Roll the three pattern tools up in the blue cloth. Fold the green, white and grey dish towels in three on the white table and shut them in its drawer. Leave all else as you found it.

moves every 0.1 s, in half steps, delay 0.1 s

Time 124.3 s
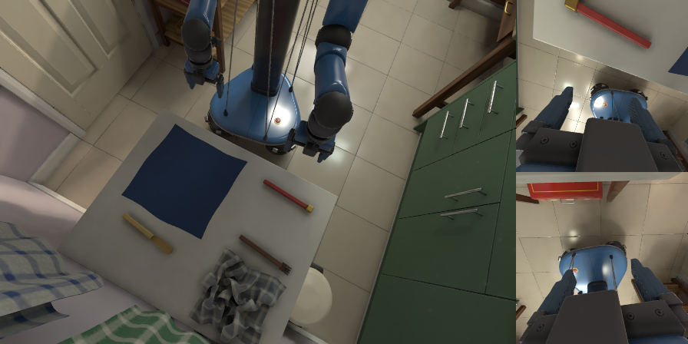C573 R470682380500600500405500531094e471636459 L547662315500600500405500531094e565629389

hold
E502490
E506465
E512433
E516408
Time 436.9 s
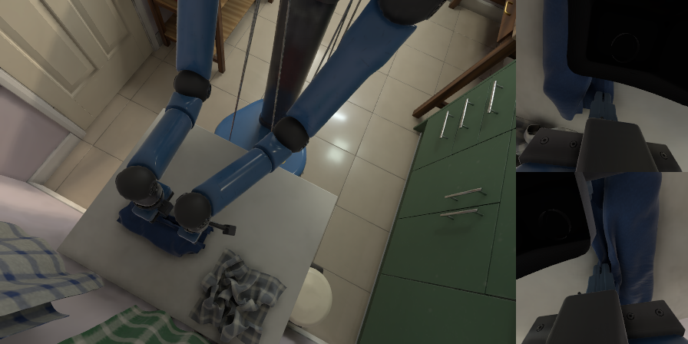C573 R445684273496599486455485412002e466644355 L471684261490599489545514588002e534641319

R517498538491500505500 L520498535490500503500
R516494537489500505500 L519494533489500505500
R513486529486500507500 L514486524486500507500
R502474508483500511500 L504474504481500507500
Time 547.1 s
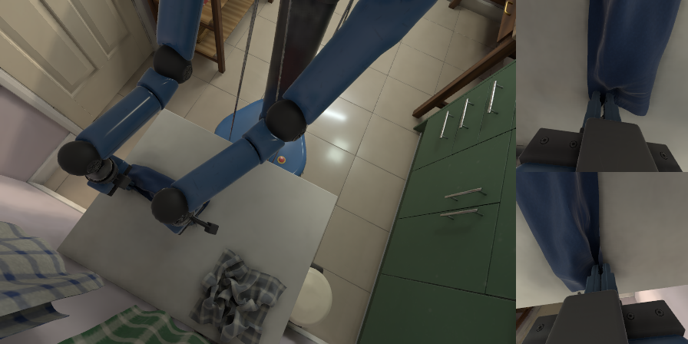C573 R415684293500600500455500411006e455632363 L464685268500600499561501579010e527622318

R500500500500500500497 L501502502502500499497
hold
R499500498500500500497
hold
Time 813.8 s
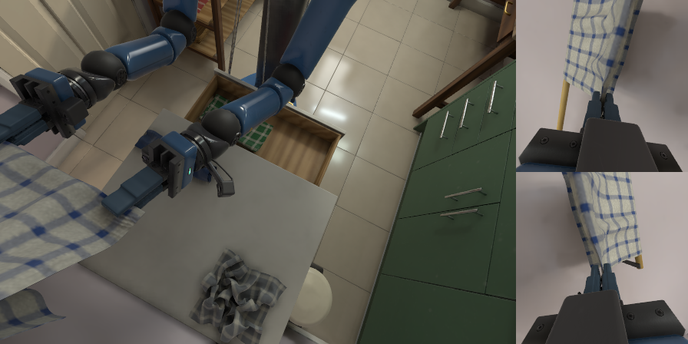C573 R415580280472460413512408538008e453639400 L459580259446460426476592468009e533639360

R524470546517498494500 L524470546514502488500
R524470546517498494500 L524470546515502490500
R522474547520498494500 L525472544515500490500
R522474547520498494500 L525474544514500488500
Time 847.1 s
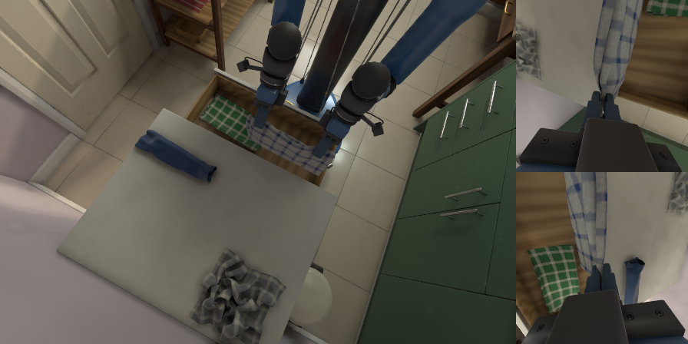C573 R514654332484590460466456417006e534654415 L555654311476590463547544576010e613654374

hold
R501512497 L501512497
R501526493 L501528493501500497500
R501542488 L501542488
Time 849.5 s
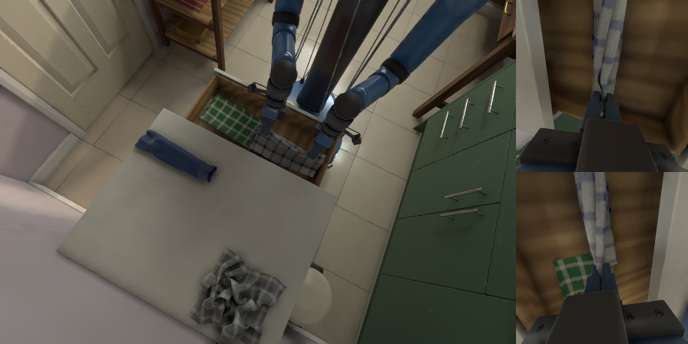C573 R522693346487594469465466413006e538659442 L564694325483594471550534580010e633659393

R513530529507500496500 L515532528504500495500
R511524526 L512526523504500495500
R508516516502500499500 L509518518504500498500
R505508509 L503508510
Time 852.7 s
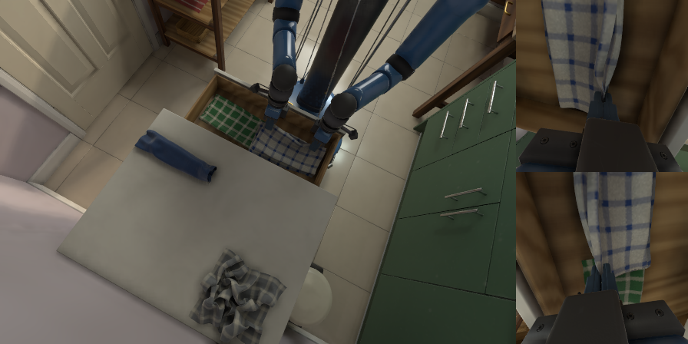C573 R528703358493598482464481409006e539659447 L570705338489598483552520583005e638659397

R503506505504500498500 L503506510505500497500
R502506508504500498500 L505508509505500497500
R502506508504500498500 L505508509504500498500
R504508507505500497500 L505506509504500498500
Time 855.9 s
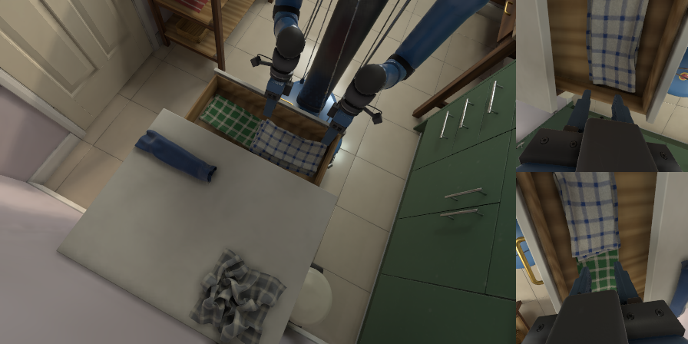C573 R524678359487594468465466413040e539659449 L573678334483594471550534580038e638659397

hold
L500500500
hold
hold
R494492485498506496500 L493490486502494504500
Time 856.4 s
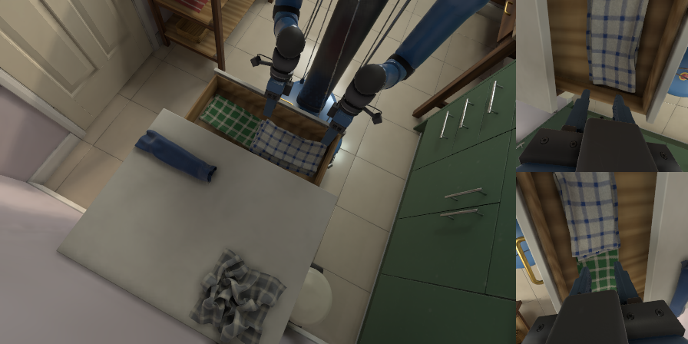C573 R524678359487594468465466413040e539659449 L573678334483594471550534580041e638659397

R486480469496514493500 L484480470504486507500
R476468449494522492500 L475470452503478510497
R472460436493528490497 L468462438504472512500
R471458431492530488500 L465458432505468513500
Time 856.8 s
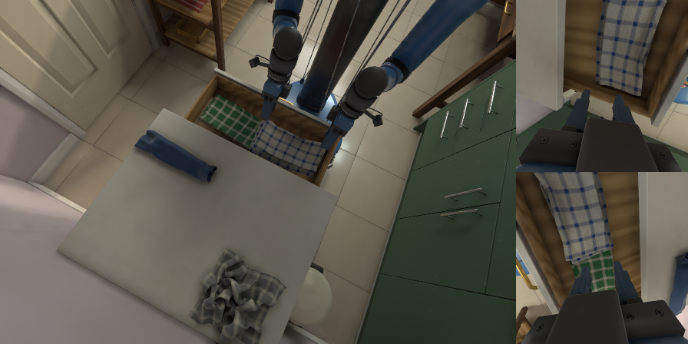C573 R521674353487594467455465418040e538659441 L570674328481594470540535585041e632659392

R469460431492530488500 L465458432505468513500
R471464430492530488497 L467464432505470513500
R471470430491530487500 L465470432506470515500
R472478429491530487500 L463476433506470515500
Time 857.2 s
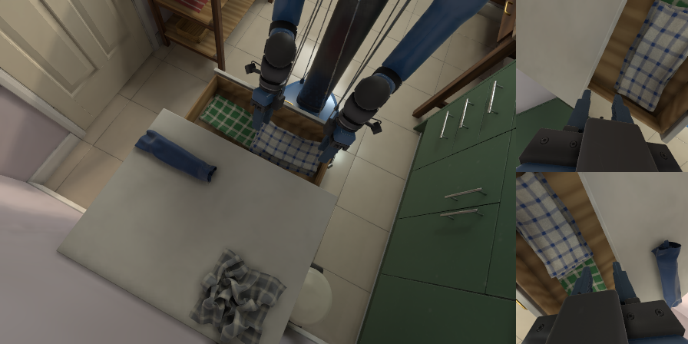C573 R515665337488593464434466433036e535656423 L562665313479593469515534593038e620656379

R473484431492530488500 L464484431503470514500
R473490431492530488500 L464490431503470514500
R475494430492530488497 L463494432505470513497
R477498429492530488500 L461498432505470513500
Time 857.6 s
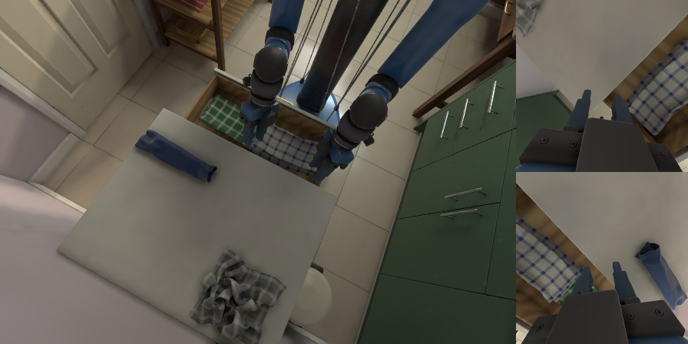C573 R509662323488592462419469450036e531652409 L555662299476592468492531595038e612652367

R477500429490530489500 L460502431505470513500
R476502427490530489500 L462502430503468514500
R476502427491530487500 L462502430503468514500
R474502428491528487500 L462502430503470514500
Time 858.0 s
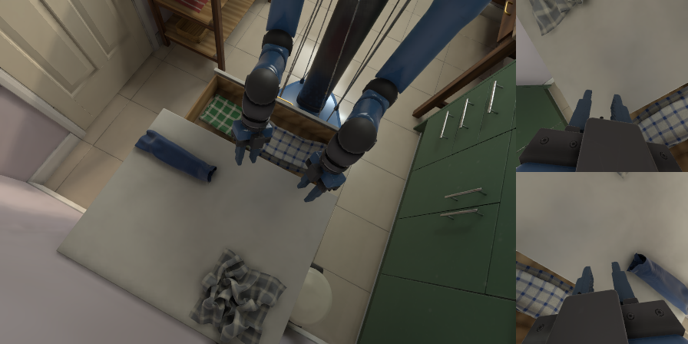C573 R503662305487590459406475475033e528646398 L545662282475590465464524590035e605645357

R474502428492528488500 L462502430505470513500
R474502428492530488500 L462502430506470515500
R474502428490530489497 L462502430504470516497
R476502427490530489500 L463502432503470514500
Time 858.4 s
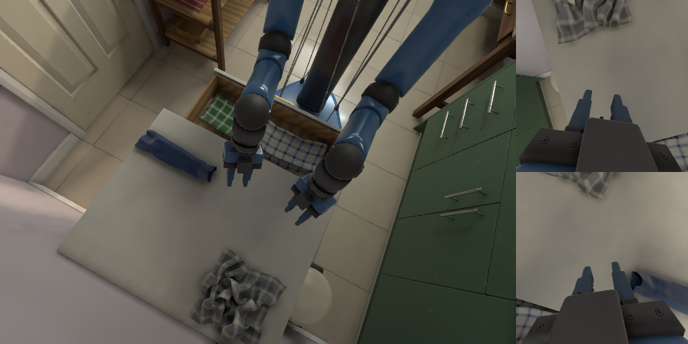C573 R497662289486589457401484499033e524637387 L537662266474589463441516579035e598637347

R477500429492530488500 L463502432503470514497
R477500429492530488500 L460502431505470513497
R475502430490530489500 L461502432505470513500
R480502443493524490500 L469502444504476512500
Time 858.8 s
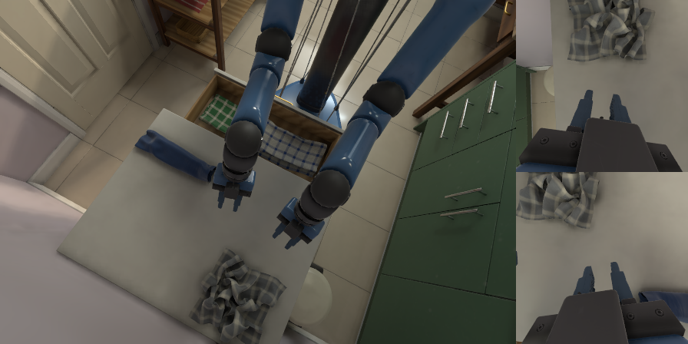C573 R492663272484588455403494523030e521625375 L528663250473588460423506564032e591623337

R487500462495516494500 L480502461502484508500
R494498480496508497500 L491498482500492504500
L498498496498498501500
hold
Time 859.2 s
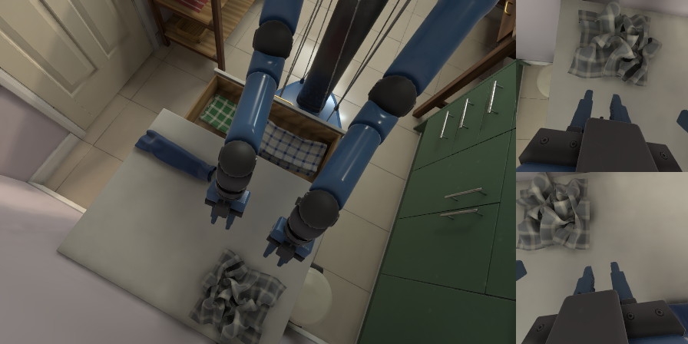C573 R488663263482587454407500536030e519614368 L523663241473587458415499553032e586610330

hold
hold
hold
R500500500
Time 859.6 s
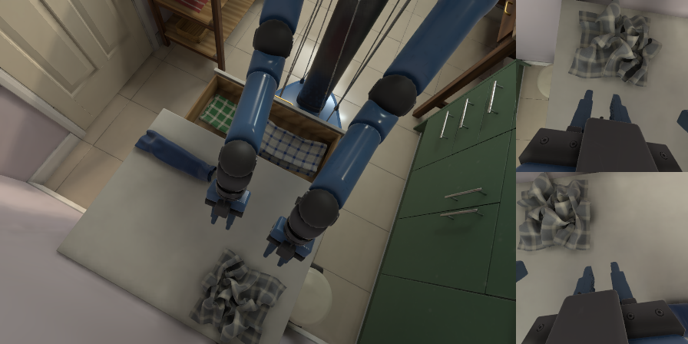C573 R488663263482587453407500536030e519614368 L523663241474587458415500553032e586610330

hold
L500500500
hold
hold
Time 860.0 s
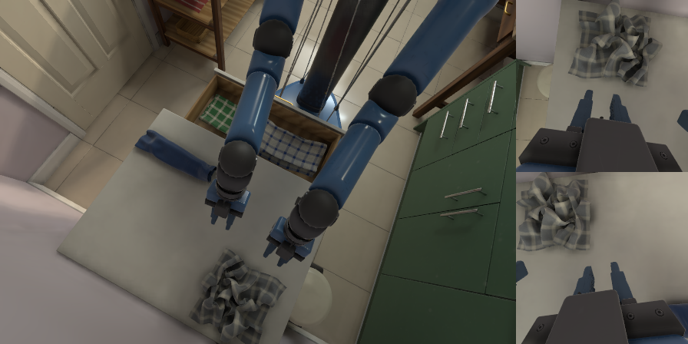C573 R488663263482587453407500536030e519614368 L523664241474587458415500553032e586610330

hold
B500505500
B500516500
B500529500
B500534501
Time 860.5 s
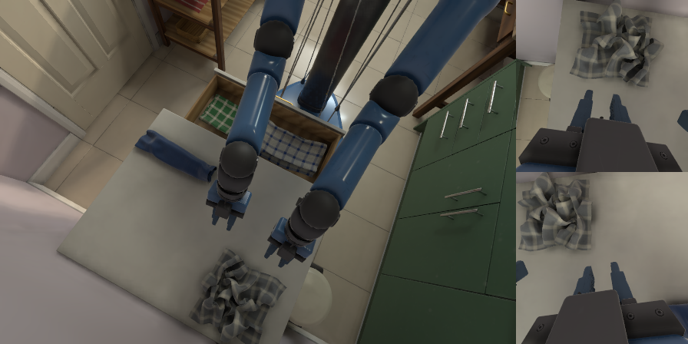C573 R489663263483587453407501536030e521614367 L524664240474587458415500553032e589610328

B500528501
B500513501
B503501500
B509497499
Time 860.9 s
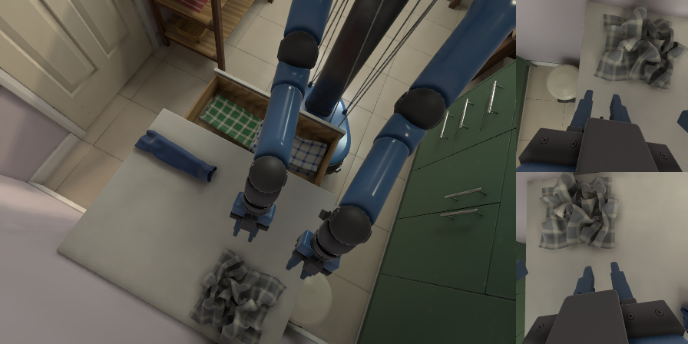C573 R503663255482587454406499535030e532614361 L538664233473587458415499553032e600610323

B515497499
B520499500
B523501501
B525502501
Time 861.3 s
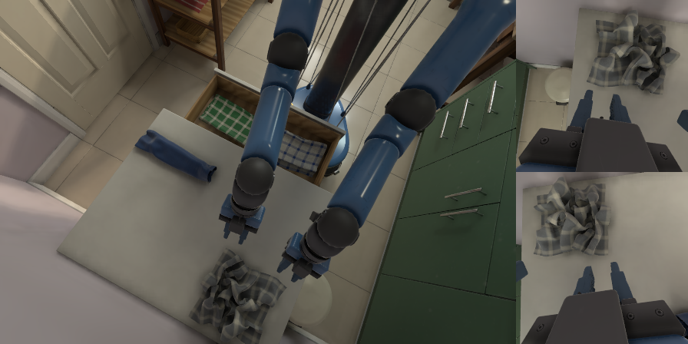C573 R497663252483587453407501536030e528614357 L531663230474587457415500553032e595610319

B524502500
B522501499
B517500499
B512499500
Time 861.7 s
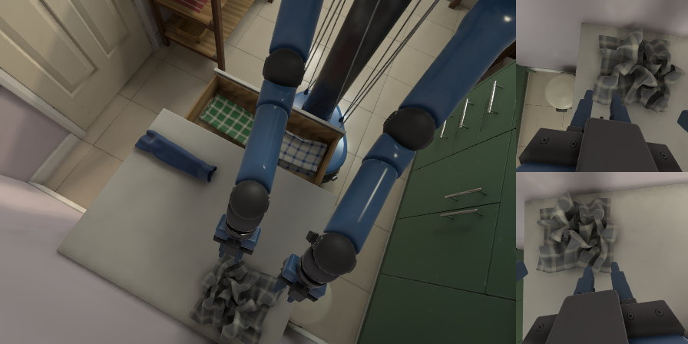C573 R494664241482587453407500536030e524614346 L528664219474587458415500553032e591610308

B506500501
hold
hold
hold
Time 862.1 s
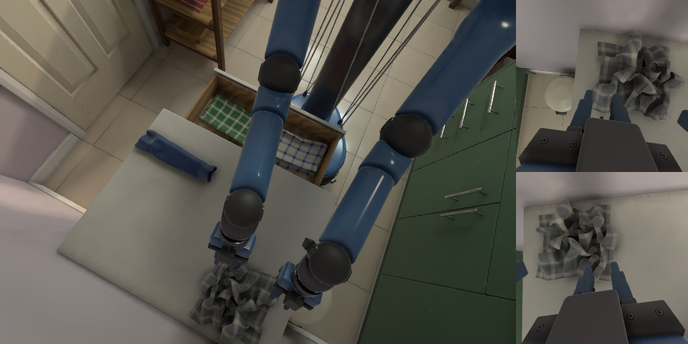C573 R492664238482587453406500535030e522614343 L527664216474587458415500553032e590610305

hold
hold
hold
hold
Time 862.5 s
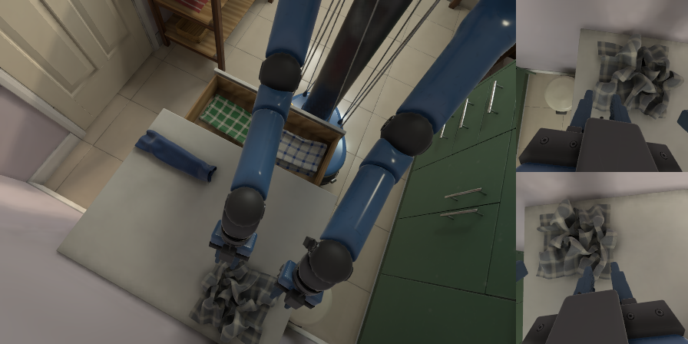C573 R492663239482587453406500535030e523614344 L527664217474587458415500553032e590610306

R501498502
hold
hold
R500504500 L500504500
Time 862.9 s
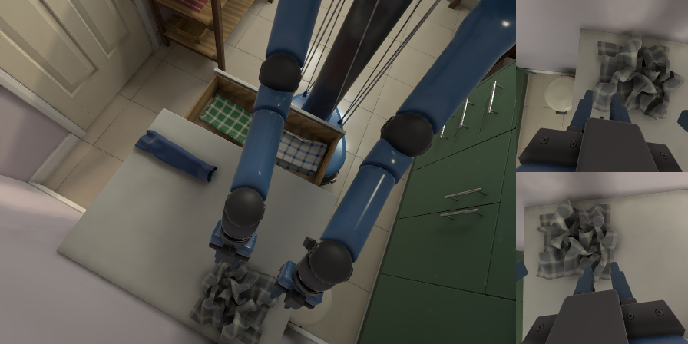C573 R492663239482587453406500535030e522614344 L527664216474587458415500553032e590610306

R500518500e500518500 L500518500e500518500
R500532500e500536500 L500534500e500536500
R500544500e500544500 L500544500e500544500
R499544498e500542500 L500542500e500542500
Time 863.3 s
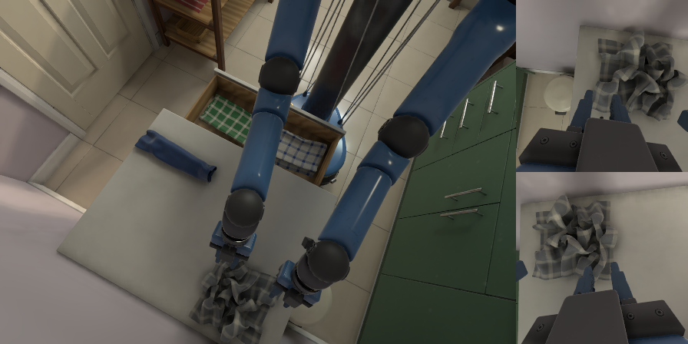C573 R492666239482587453406500535030e522618344 L527667217474587458415500553032e590614306

R500536500e500540500 L500536500e500542500
R501522502e500530500 L500524500e500530500
hold
hold
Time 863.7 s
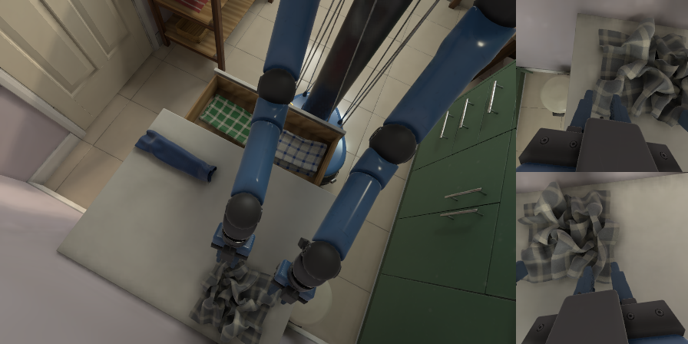C573 R492676239482587453406500535030e522626344 L527676216474587458415500553032e590623306

L501498502
hold
hold
R500504500 L500504500500502500500
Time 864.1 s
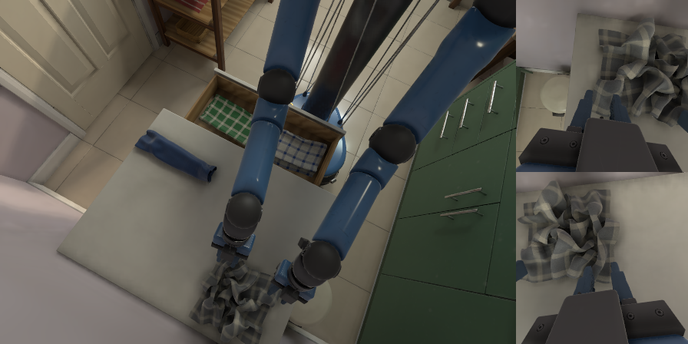C573 R492676239482587453406500535030e522626344 L527676216474587458415500553032e590622306

R500508500500502500500 L499508503500504500500
R498514501500504500500 L499514503500506500500
R497516499500504500500 L497518504500508500500
R497520499500504500500 L496518502500510500500
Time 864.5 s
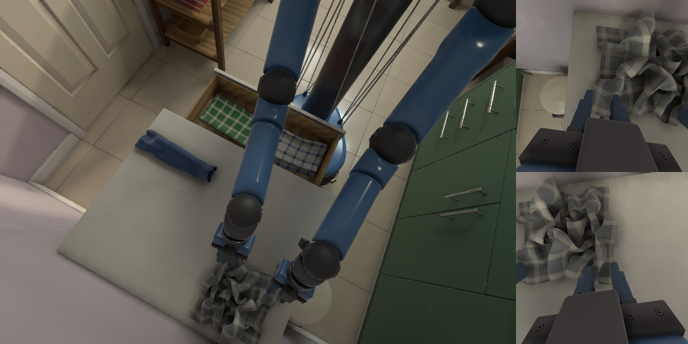C573 R492678239482587454407500537030e523626343 L526679217472587459417500556032e590623305

R498518501500506500500 L496518502500510500500
R498516501 L497516504500508500500
R498510501500502500500 L497510504
L498504501500502500500
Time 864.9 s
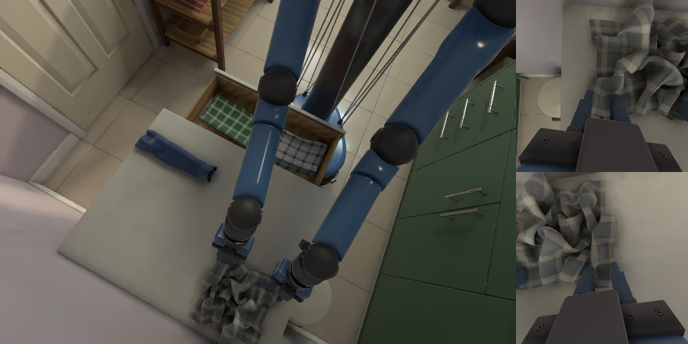C573 R491682239480587454408500540030e523625343 L526682217470587461421500561032e590622305

hold
hold
hold
R500502500 L501500502
R500504500 L501504502
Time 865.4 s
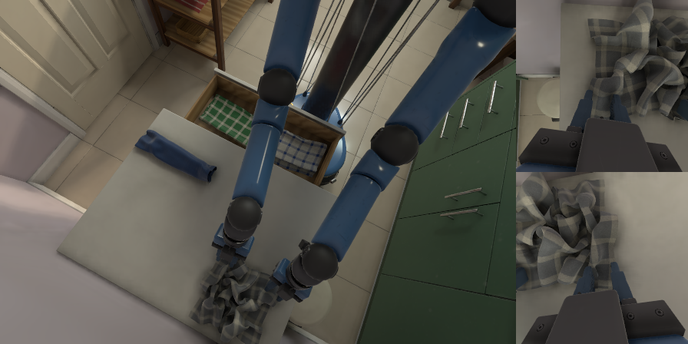C573 R491682239480587454409500540030e523625343 L525683217469587461421500561032e590621304

R501504502 L500506500
R501506502500500500497 L500506500
R500508500 L500508500
R500510500 L500510500
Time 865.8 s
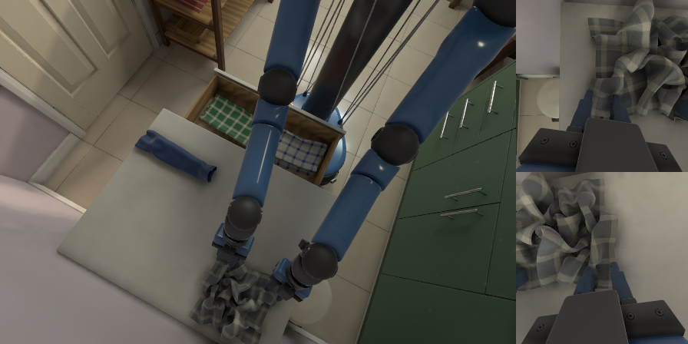C573 R491683239480587454409500540030e523625343 L526683217469587460421500561032e590621304

R500510500500500500496
hold
R498510501503500501497 L500510500502500499496
hold
